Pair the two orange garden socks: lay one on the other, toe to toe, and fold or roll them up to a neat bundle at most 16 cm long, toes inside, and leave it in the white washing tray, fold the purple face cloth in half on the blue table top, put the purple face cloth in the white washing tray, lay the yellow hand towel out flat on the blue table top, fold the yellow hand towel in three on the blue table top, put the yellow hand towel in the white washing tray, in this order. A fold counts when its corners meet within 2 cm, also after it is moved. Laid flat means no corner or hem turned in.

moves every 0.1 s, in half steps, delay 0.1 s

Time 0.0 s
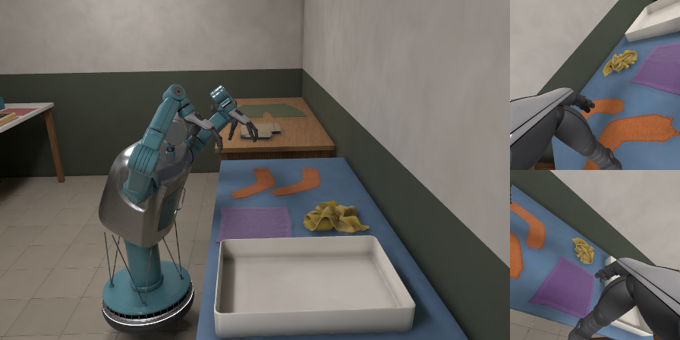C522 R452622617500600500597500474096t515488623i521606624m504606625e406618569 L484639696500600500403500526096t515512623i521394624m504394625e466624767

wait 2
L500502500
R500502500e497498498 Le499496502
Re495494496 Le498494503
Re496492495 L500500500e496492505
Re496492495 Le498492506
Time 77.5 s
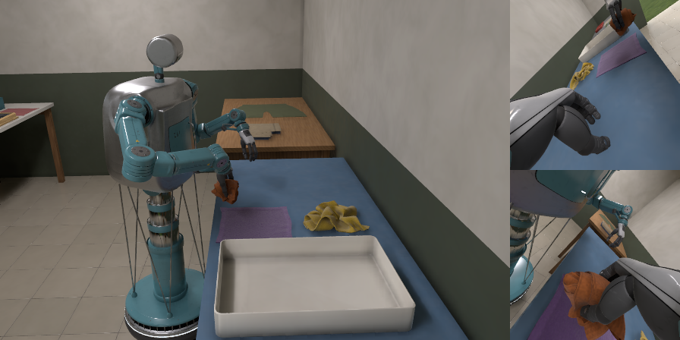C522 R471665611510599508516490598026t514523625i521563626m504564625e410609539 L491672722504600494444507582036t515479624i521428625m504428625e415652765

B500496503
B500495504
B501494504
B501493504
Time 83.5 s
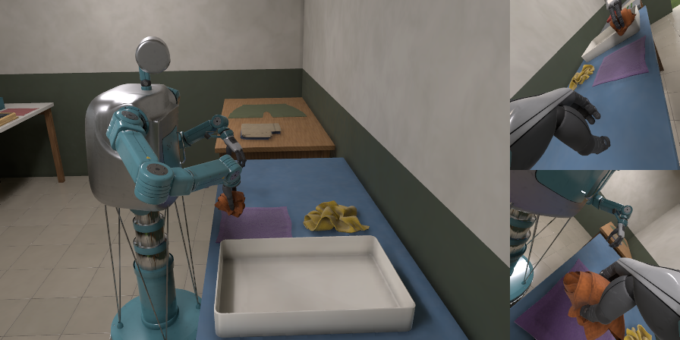C522 R478665582508599510497490599026t515523625i521563626m504564625e431609501 L476672695505600495429507570036t515479624i521428625m504428625e393652724

B501491506
B501492505
B501492504
B501493504
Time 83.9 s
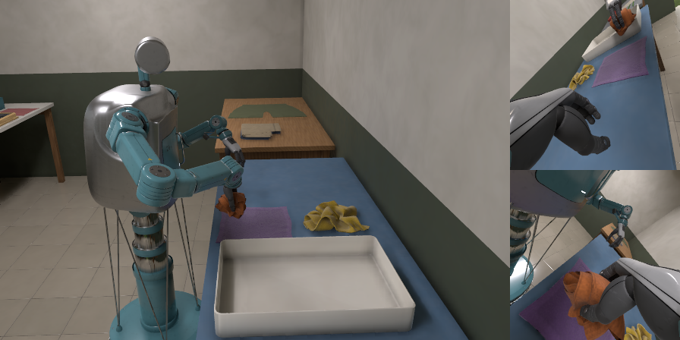C522 R478665580508599510496490599026t515523625i521563626m504564625e433609497 L475672693505600495428507569036t515479624i521428625m504428625e392652720

B501495504
B500496503
B500497502
B500498501
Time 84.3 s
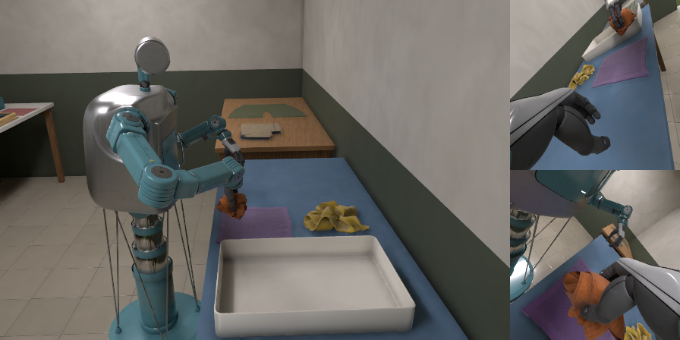C522 R479665578508599510495490599025t515523625i521563626m504564625e435609495 L474672691505600495427507568036t515479624i521428625m504428625e391652717

hold
B500499500
B500498501
B500496502
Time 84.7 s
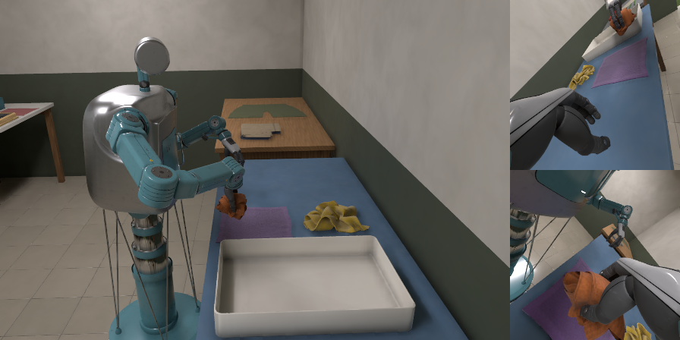C522 R479665578508599510495490599025t515523625i521563626m504564625e435609495 L474672691505600495427507568036t515479624i521428625m504428625e391652717

B501495503
B501494504
B501493504
B501492505
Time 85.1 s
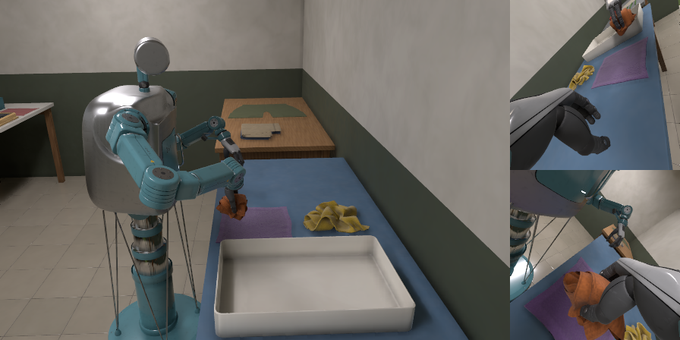C522 R480665576508599510494490599025t515523625i521563626m504564625e436609493 L473672689505600495426507567036t515479624i521428625m504428625e390652715

B501491505
B501491506
B501490506
B501490506
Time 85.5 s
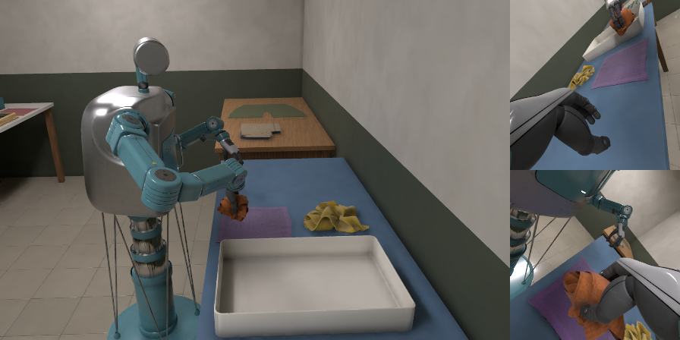C522 R480665574508599510492490599025t515523625i521563626m504564625e438609490 L472672687505600495425507566036t515479624i521428625m504428625e389652711

B501490506
B501490506
B501490506
B501491506
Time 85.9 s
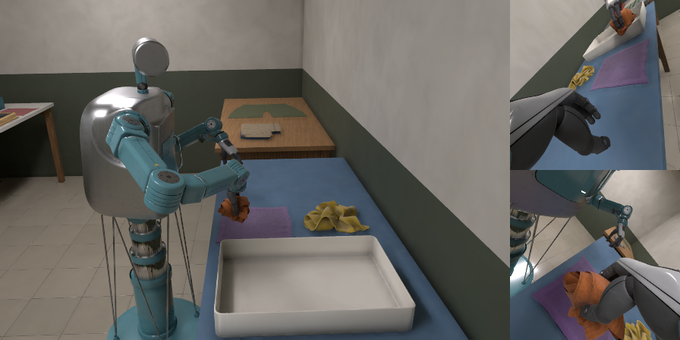C522 R482665571508599511490490599025t515523625i521563626m504564625e442609486 L471672684505600495424507565036t515479624i521428625m504428625e387652705

B501491505
B500492505
B500493504
B501494503
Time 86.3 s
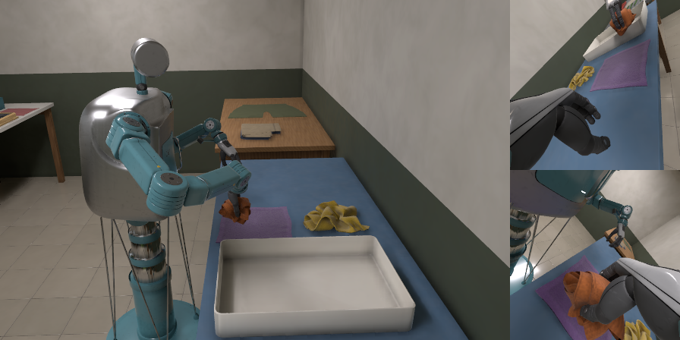C522 R482665569507599511488490599025t515523625i521563626m504564625e443609484 L470672681505600496423507564036t515479624i521428625m504428625e386652702

B501495503
hold
B500498501
hold
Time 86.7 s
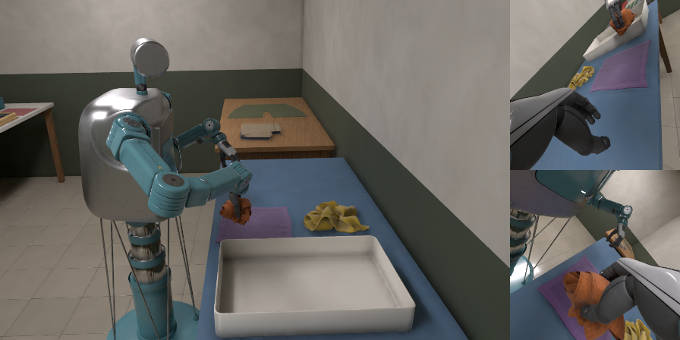C522 R483665568507599511488490599025t515523625i521563626m504564625e445609482 L470672680505600496423507563036t515479624i521428625m504428625e385652700

hold
hold
hold
hold
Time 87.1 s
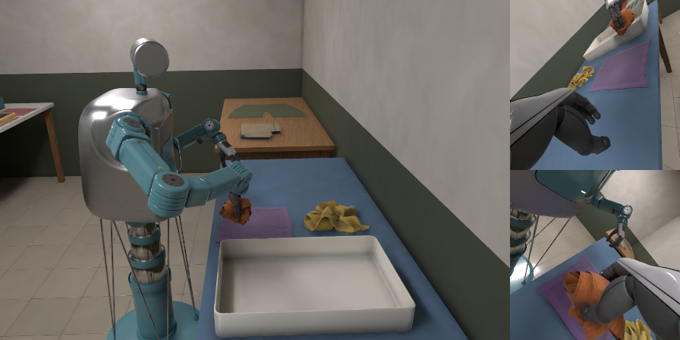C522 R483665568507599511488490599025t515523625i521563626m504564625e445609482 L470672680505600496423507563036t515479624i521428625m504428625e385652700

hold
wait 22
R503500472500504500500
R509500442501510498500
R514500415501516496500
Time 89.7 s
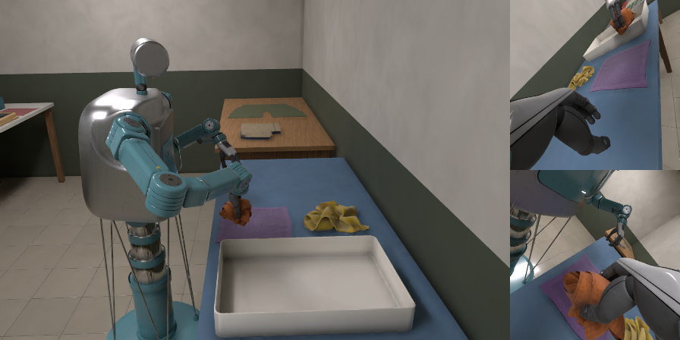C522 R483665564508599511490490599025t515523625i521563626m504564625e443609481 L470672680505600496423507563036t515479624i521428625m504428625e385652700

R515500401500518497500
R516500392500520497500
R517502390500520497500
R516502392500520497500
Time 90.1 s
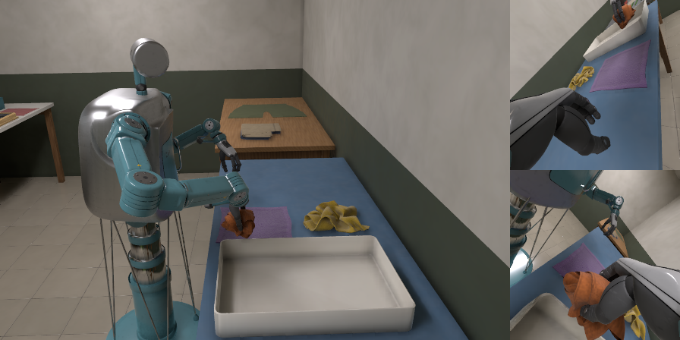C522 R487665542512599510503490599025t515523625i521563626m504564625e431604472 L470672680506600496423507563036t515479624i521428625m504428625e385652700

R515506394500518497500
R513518397497512500500
R511530403495506504500
R506540409495502506500
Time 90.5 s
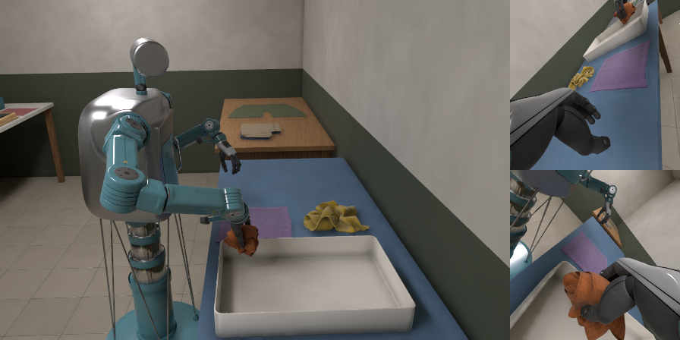C522 R490668520513599508514491599025t514523625i521563626m504564625e421599469 L470672680506600496423507563036t515479624i521428625m504428625e385652700

R504546415494500508500
R503554430494500508500e520514507
R504558445496500509500
R504560465493500510500
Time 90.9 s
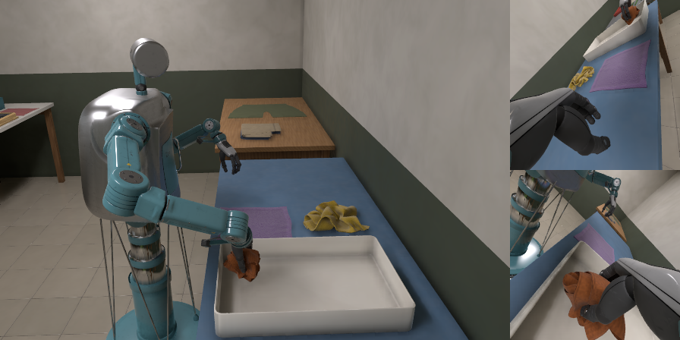C522 R490678503508600504515494599025t514523625i521563626m504564625e422601469 L470672680506600496423507563036t515479624i521428625m504428625e385652700

R502560481493500510500
R502556491494500508500
R499550494495500506500
R500530497
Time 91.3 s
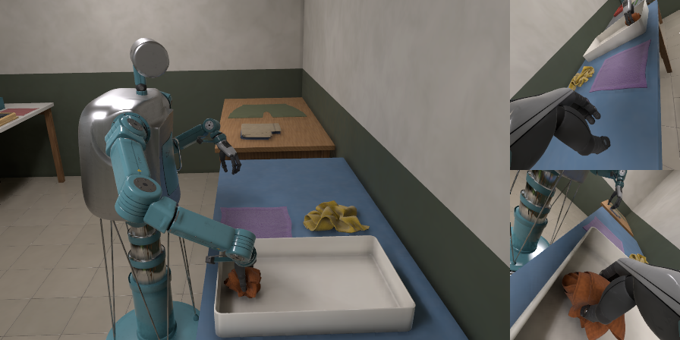C522 R491691499501600501515499599025t514523625i521563626m504564625e428608473 L470672680505600496423507563036t515479624i521428625m504428625e385652700

hold
hold
R500502500
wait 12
Rt501498500i500504500m500504501
Rt500489500i500516501m500516501
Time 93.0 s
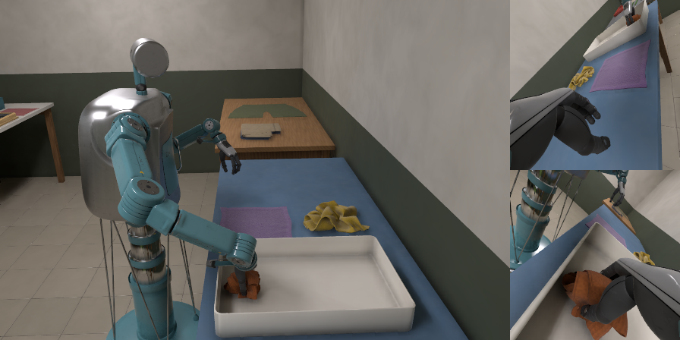C522 R490693498500600500515500599024t515524625i521562626m504564625e430610474 L470672680506600496423507563036t515479624i521428625m504428625e385652700

Rt500482500i500524500m500521500
Rt500483499i500521499m500518499
Rm500511499
Rt500496500
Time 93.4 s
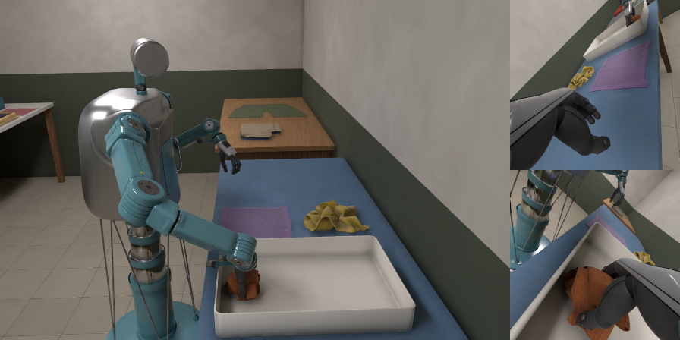C522 R490693498500600500515500599062t515508625i521585626m504584626e430610474 L470672680505600496423507563036t515479624i521428625m504428625e385652700

Ri500501500
hold
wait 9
R500498500
R501476498
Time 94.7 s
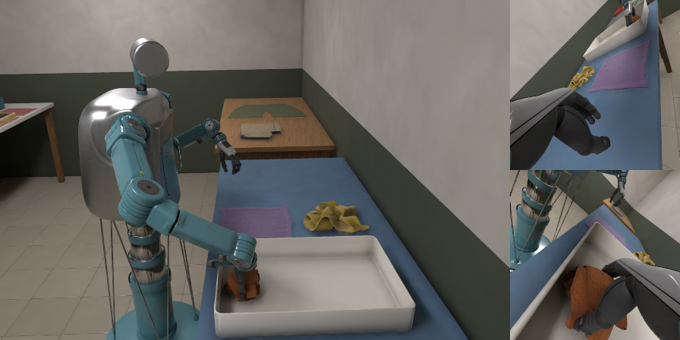C522 R490693498500600500515500599070t515504625i521589625m504589625e429610474 L470672680505600496423507563036t515479624i521428625m504428625e385652700

R501448498
R502422501500502500500
R505410504500506500500
R513420512500516503500
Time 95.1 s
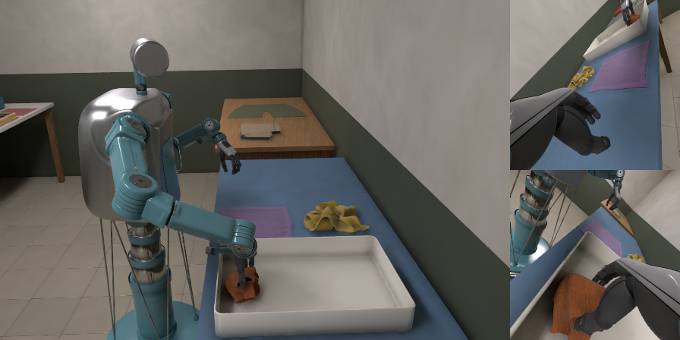C522 R491678499501600499517500599070t515504625i521589625m504589625e425603470 L470672680505600496423507563036t515479624i521428625m504428625e385652700

R527436520502528501500
R534452525500536500500
R532462527500538500500
R528472523502532501500
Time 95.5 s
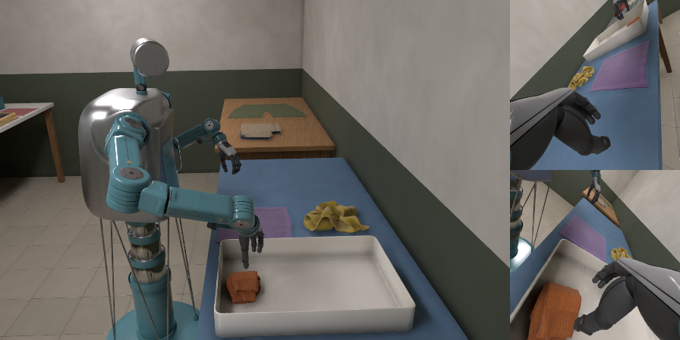C522 R496668503500600499536501593070t515504625i521589625m504589625e424600469 L470672680505600496423507563036t515479624i521428625m504428625e385652700

R524478518501526498500
R514488511501516498500
R505496504
hold
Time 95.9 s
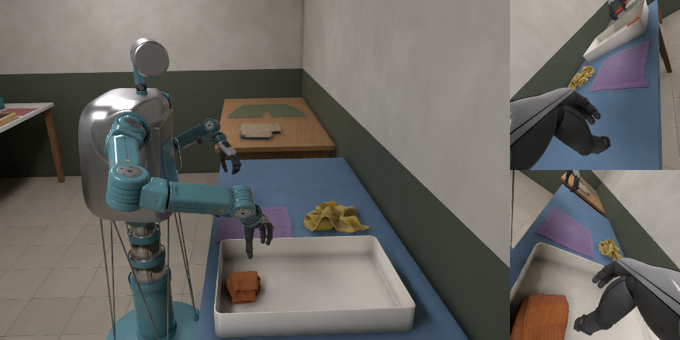C522 R500664506500600500551500586070t515504625i521589625m504589625e424598469 L470672680505600496423507563036t515479624i521428625m504428625e385652700

hold
R507502520500508500500t500504500i500495500m500495500 L518504486500494500500
R516502542499518502500t500509500i500490500m500489500e516498505 L536508472502488501500
R527502560499526502500t500510500i500488500m500488500 L554514458502482501500
R533502572500532500500t500510500i500488500m500488500 L565516451500478503500
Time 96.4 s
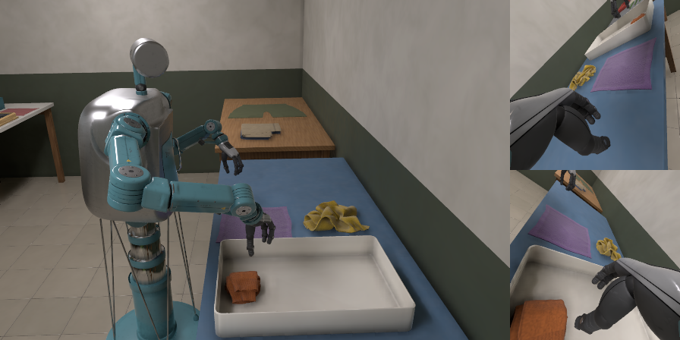C522 R502664510500600500556500583061t515508625i521584625m504584625e425598470 L474673677505600496420506560036t515479624i521428625m504428625e388654698

R533502580500536500500t500510500i500495500m500495500 L569516445500476503500
R534500581500536500500t500504500m500499500 L572516444503476502500
R536500582500536500500t500503499i500496499m500498499 L572516444503476502500e567522441
R534502581500536500500t500501500i500497500m500498500 L571516446502478501500e564518435
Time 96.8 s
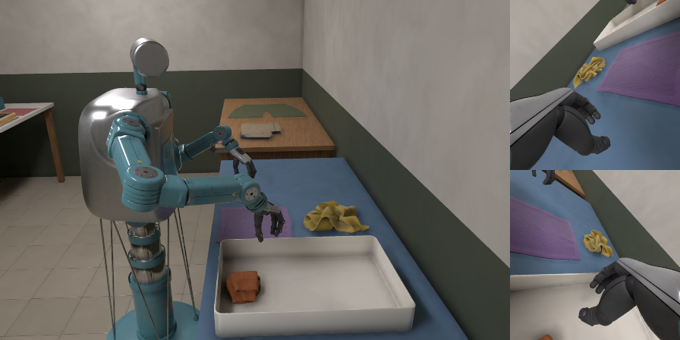C522 R509665526499600499575501566041t515519625i521575626m504574625e433601473 L488676666503600498411504545036t515479624i521428625m504428625e402659690

R535502579500536500500t500503500i500498500m500499500 L569516445502478501500
R535502579500536500500t501509499i500496500m500498500 L569516445500476503500e562500454
R537508580500536500500t500502500i500499500m501500500 L571516443500476503500e564490481
R535518579500536500500t500499500i500501500 L571516446502476501500e567484488
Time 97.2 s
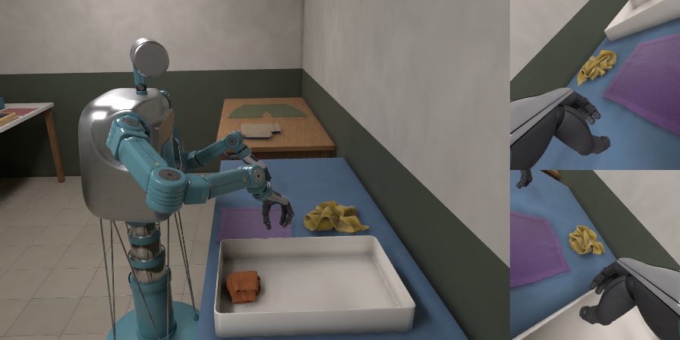C522 R517665544498600499589502545034t515523624i521571625m504572625e446606482 L503680654501600500404501529036t515479624i521428625m504428625e417661678

R534536578500534500500 L569518449502478501500e566482482
R533552575500534500500 L567516448499478502500e566478479
R530566573500532500500m499500500 L562516451499478502500e566472482
R528570566500530500500 L559514455499480502500e562470484
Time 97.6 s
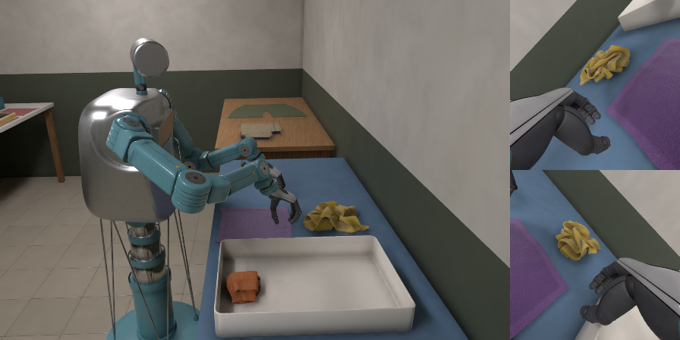C522 R524672560497600499598503521035t515522624i521572625m505572625e458615497 L518683643499600500401499513036t515479624i521428625m504428625e432657674

R522562554500524500500 L548512463499484502500e554470485
R517548540500518500500 L536508472500488500500e541476489
R510526523500510500500 L519504484e522486494
L506502495
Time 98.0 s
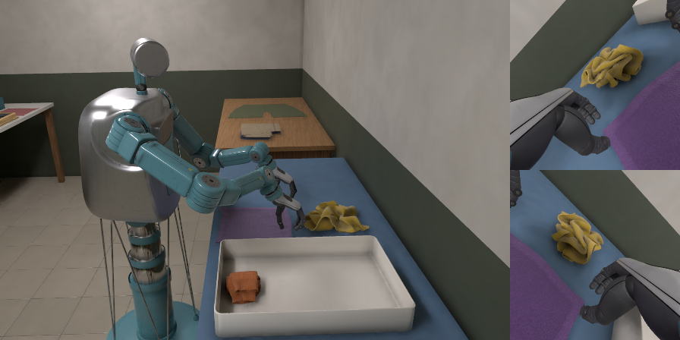C522 R529685573497600500600503502035t515522624i521572625m504572625e464623513 L529686634497600500400497500036t515479624i521428625m504428625e443650670

hold
L498500499500500500500
L500500500
R499504502 L500502500
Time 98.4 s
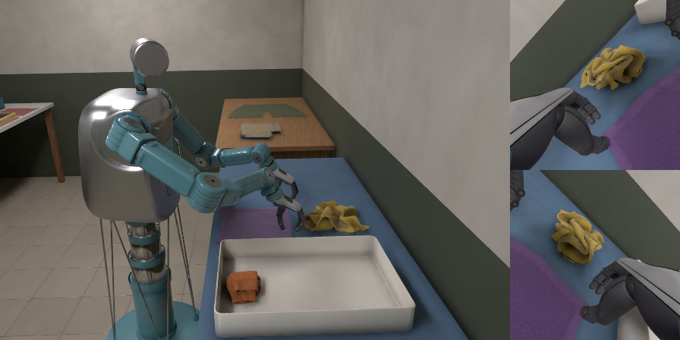C522 R530686573497600500600503501035t515522624i521572625m504572625e464624515 L529686634498600500400498499036t515479624i521428625m504428625e444650670

R499514502 L499512502e500498510
R499524502 L497526500e503496520
R500530500 L499532502e504494521
R500532500 L499532502e504494518
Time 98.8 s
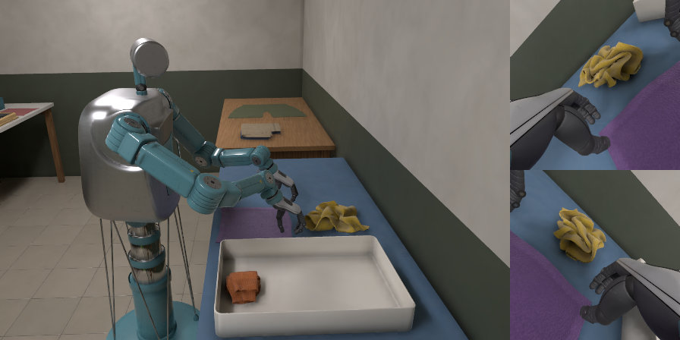C522 R530690574497600500600503501035t515522624i521572625m504572625e464625515 L529690634497600500400497499036t515479624i521428625m504428625e444649672

R499530502 L498530499e501498508
R497528500 L497528500e497502500
R499518502 L498518499
hold
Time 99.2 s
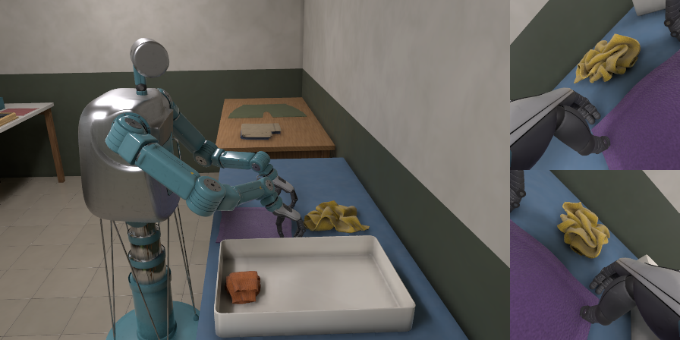C522 R529695574497600500600503501035t515522624i521572625m504572625e463628517 L529695634498600500400498499035t515479624i521428625m504428625e445649674

Lt501500500
hold
Rt501502500i500498500m500498500 L499506502t501498500i500503500m500503500
R497506498t501504500i500495500m500496500 L497506500t501496500i500505500m500505500
R494506498m500496500 L494506501t501496500i500505500m500505500
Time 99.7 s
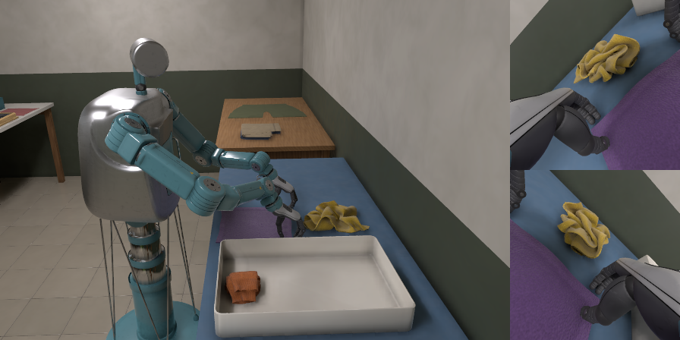C522 R529695574497600500600503501034t514522624i521571625m504571625e463628517 L529695634497600500400497499033t514478624i521430625m504430625e445649674

R494506498t501504500i500495500m500496500 L493506500t501496500i500505500m500505500
R494506498t500504500i500495500m500496500 L493506500t501496500i500505500m500505500
R493506500i500495500m500496500 L493506500i500505500m500505500
R491506498t500503500i500495500m500496500 L492506501t501497501i500505500m500505500
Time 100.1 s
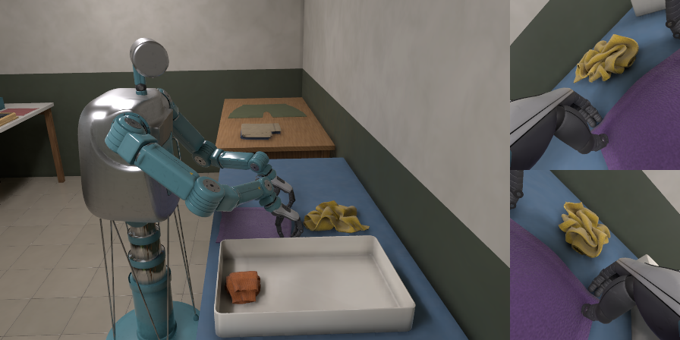C522 R528695574497600500600503501023t515527624i521564625m504566625e463628517 L527695634498600500400498499022t514473624i521436626m504436625e444649674

R491506498t501503500i500495500m500496500 L492506501t501497501i500505500m500505500
R491506498t500503500i500495500m500496500 L492506501t501497501i500506500m500505500
R491506498t500502501i500495500m500495500 L492506501t501496500i500506500m500505500
Rt500502501i500495500m500495500 L493508500t501495500i500506500m500506500
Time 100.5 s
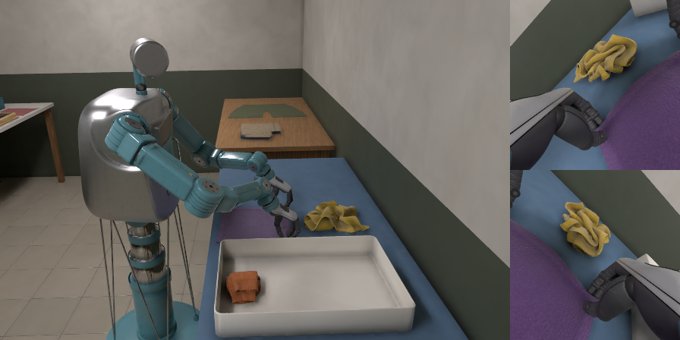C522 R527696574497600500600503501012t515532624i521558626m504561625e462628516 L526695634498600500400498499010t514468624i521443626m504442626e443650675

R494504498t500502501i500494500m500495500 L494508501t501496500i500506500m500506500
Rt500503500i500494499m500495500 Lt501496500i500507499m500506499
Rt500503500i500494499m500495500 Lt501495500i500507498m500506499
R498506499t500504500i500494499m500494500 L497508500t501498500i499504499m500504500
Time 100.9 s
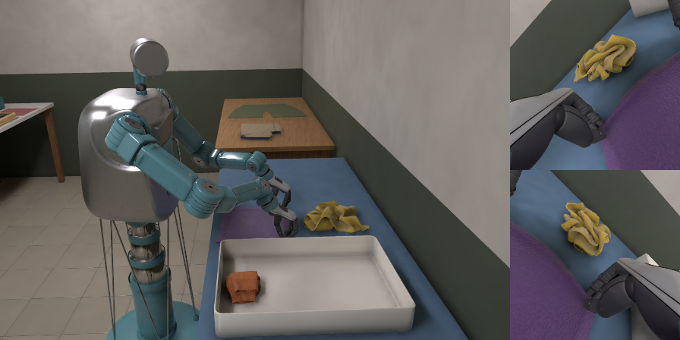C522 R526695574497600500600503501004t515536624i521553626m504556626e462628515 L525695634498600500400498499002t514465625i522448626m504448626e442650675

Rt500505500i500494498m500494499 Lt501492497i499508497m500503498
R497504498t500501500i499497499m500493499 L497506500t502486495i498512495m500506496
R491490498t501506498i499495498m501496498 L492490501t502481494i498515494m500507496
R487474500t501512496i498490497m501495497 L486474499
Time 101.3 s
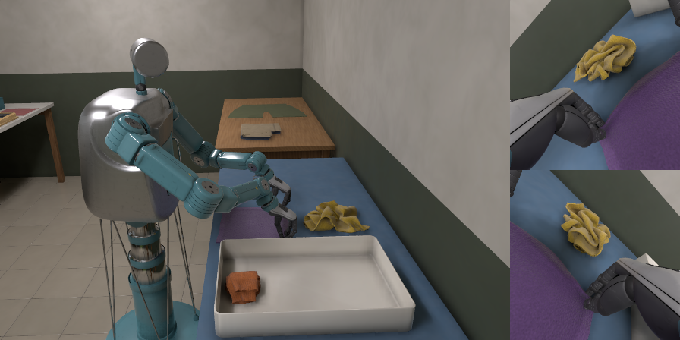C522 R525695574497600500600503501002t515535625i521552626m503552627e461628515 L525695633497600500400497499000t514464624i521449626m504450625e442651676

R486460502t502518494i498486495m501494496 L486462499
R487460500t502519493m501493496e504482485 L487462498
R493476500e504486491 L491476498
R497492500500500500500i500487495e502494497
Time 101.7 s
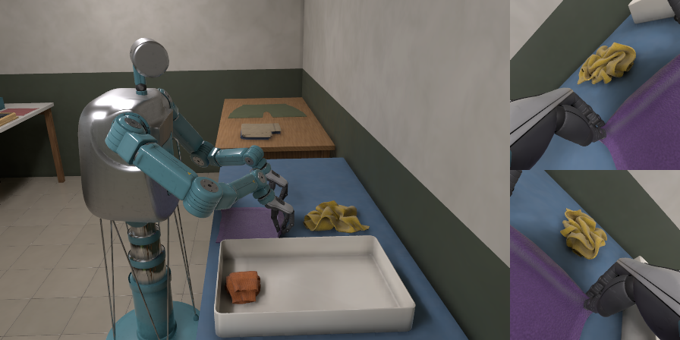C522 R523688574497600500600503501001t514535625i520550626m504552626e462626512 L522688633498600500400498499000t514464625i521450626m503450625e441651677

L500500500
hold
hold
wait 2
R488480503 L488478499
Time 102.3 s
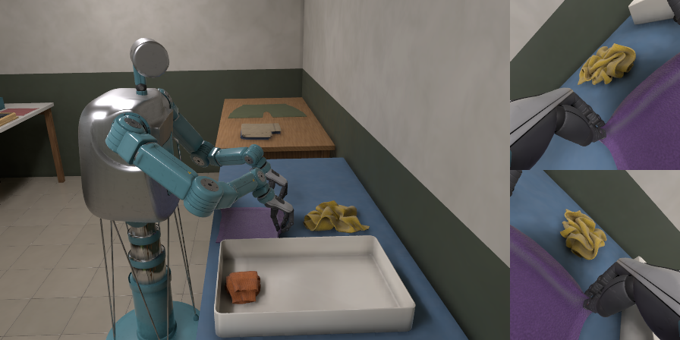C522 R523687574497600500600503501001t515535625i522550626m505552626e462625512 L522688633498600500400498499000t514464625i521450626m503450625e441650677

R472460504 L472456497
R453444502 L453444499
R437442500 L436444502
R423450499e490488470 L420450503500498500500
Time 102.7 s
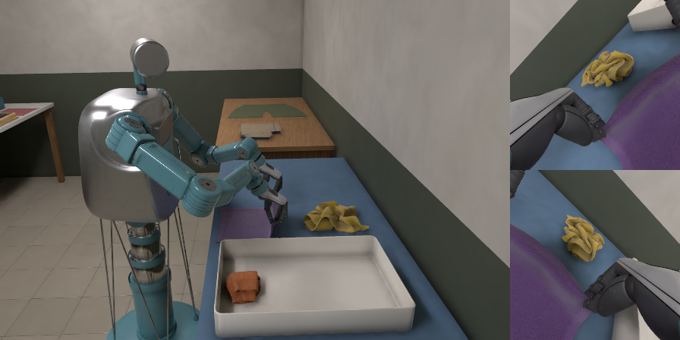C522 R513677575497600500600503501001t515535625i522550626m505552626e461623507 L513677633498600500400498499000t514464625i521450626m503450625e438651680

R412466501498500499500e488494473 L409464501e462512527
R406486502500498497500e481506478 L404486501500498497500
R404504501501498496500e476518482 L406504502501498496500
R411524498500500493500e472530487 L409524501500500493500
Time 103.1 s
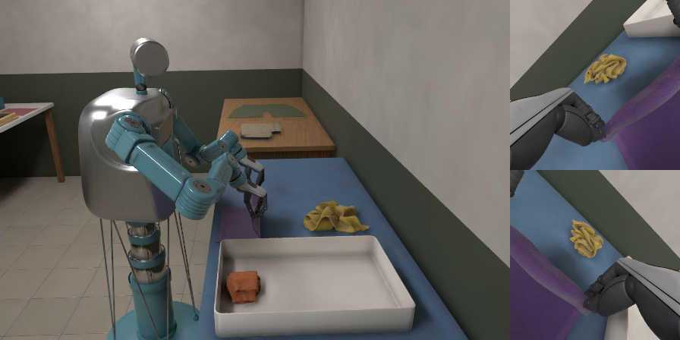C522 R497672575500600500600500502001t515535625i522550626m505552626e458622503 L496672633500600500400500498000t514464625i521450626m503450625e431654685

R421538498499500492500e469536494 L419538501502500491500
R430548500500500490500e468538499 L430548503502500491500
R440552500500500490500 L440552503500500490500
R451552498500500490500 L450554503500500490500
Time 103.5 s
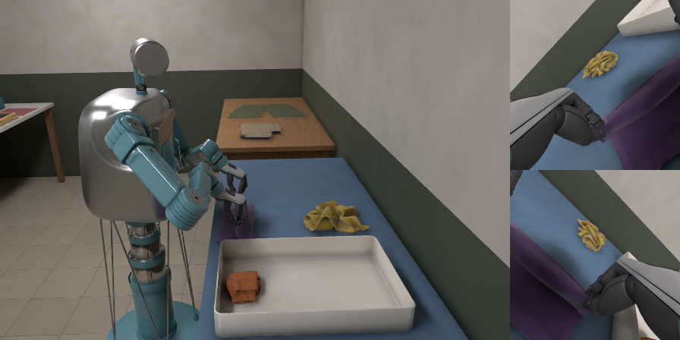C522 R480681575507600500600493502001t515535625i522550626m505552626e452630501 L479681634507600500400507498000t514464625i521450626m503450626e415657691

R460548500499500492500 L459550501500500493500
R470546500499500494500 L470546500499500494500
R478540499501500496500 L480540500499500494500
R488526499 L487526500
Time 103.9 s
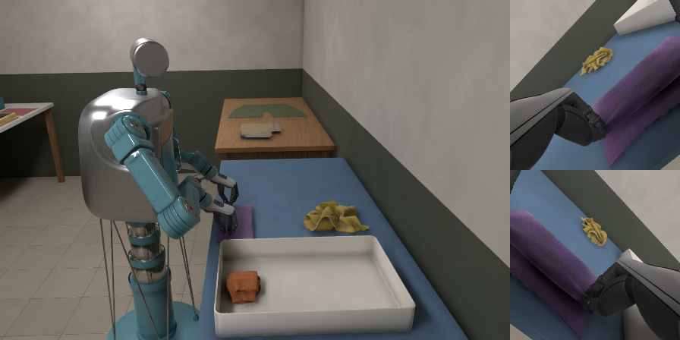C522 R473691575513599500599487502001t515535625i522550626m505552626e446637501 L472691634513599500401513498000t514464625i521450626m503450626e403657695

hold
hold
hold
hold
R497500500t501519494i497489496 L500500500
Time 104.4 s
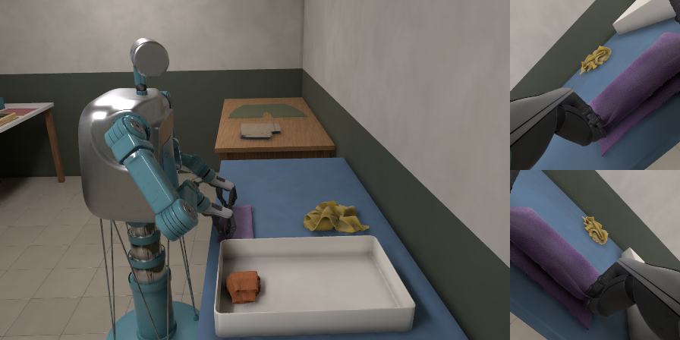C522 R472693575513599500599487502001t515535625i522550626m505552626e444638501 L470693634514599500401514498000t514464625i521449626m503450626e400656696

R494500501t501510497i498498499m499501499 L497500500t502491496i499504498m501498499
R494500501t500493499i500515501m499513499 L494500501t501508499i500486501m500483500
R494500501t501482500i500525501m500524500 L493500500t501520500i500476500m501478500
R493500500t500479500i500525500m500521500 L493500500t501522500i499477500m500477500
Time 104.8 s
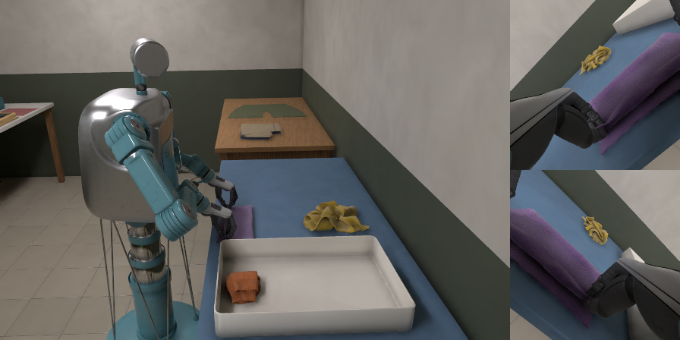C522 R471693575513599500599487502020t515529624i521562627m504565625e443638501 L469693634514599500401514498019t515471624i521437626m504436625e400656696

R493500500t500486500i500517499m500514500 L493500500t500515500i500484499
R493500500i500507499 L493500500t500506500i500493499
R491500498t500499500m500502500e502498501 L493500500t500501500
R483494500e502500501 L484494501
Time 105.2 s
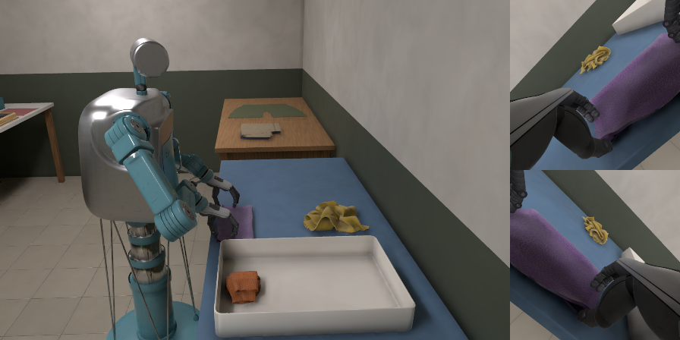C522 R469693575513599500599487502048t515515624i521578626m504579626e443639501 L468693634514599500401514498048t515485624i521422625m504422625e399656696

R480486503e500502503 L480486497
R498472516500500503500 L499472484500502503500
R522462527500502507500 L526462472501502508500
R539470532499502512500 L544470468502502511500e561518456
